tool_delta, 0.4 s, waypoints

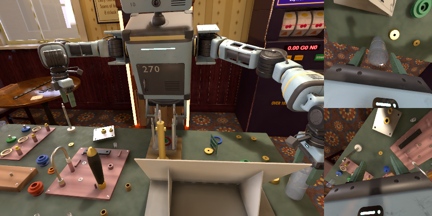R -467 352 757, -1 100 0, 78 1 -63, 70. L 443 474 404, -1 100 0, 13 0 99, 68. Base. Camera 1346, -2 47 88, 100 5 0

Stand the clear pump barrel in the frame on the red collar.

R500500500 L500500500500500500463
